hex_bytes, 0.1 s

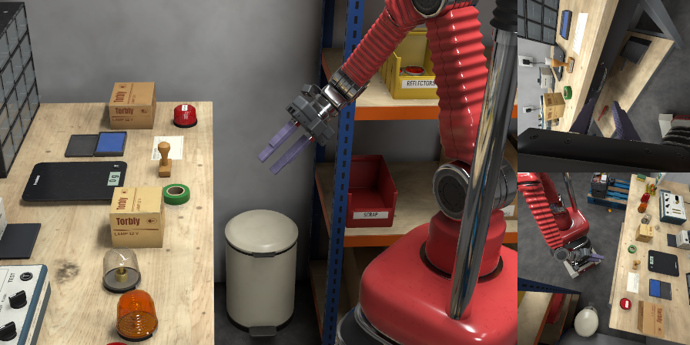R 37 884 1563, -70 64 -33, 59 77 25, 41. Camera 1797, 1 50 86, 100 -1 0

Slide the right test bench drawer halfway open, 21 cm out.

80A8429158B1826851AFC
